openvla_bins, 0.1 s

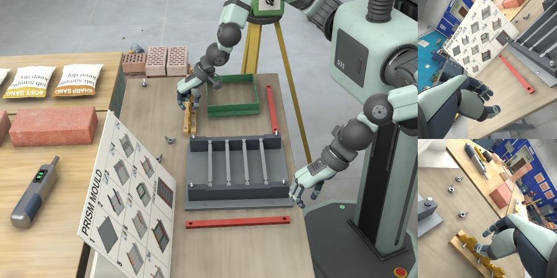R -62 -100 1692, 5 77 64, -100 4 3, 10, tips 13 23 105, 13 55 105, 5 36 63, -8 34 56. L 229 136 1279, 4 78 62, 98 -17 15, 22, tips 13 -22 105, 17 -57 105, 3 -56 105, -11 -57 102. Base. Camera 1065, -5 -78 -63

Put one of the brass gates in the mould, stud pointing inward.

128 128 128 128 128 128 33 128 128 127 128 128 128 128 128 128 128 128 128 128 128 128 128 128 128 68 128 128 128 128 128 128 128 128 128 128 128 128 128 128 128
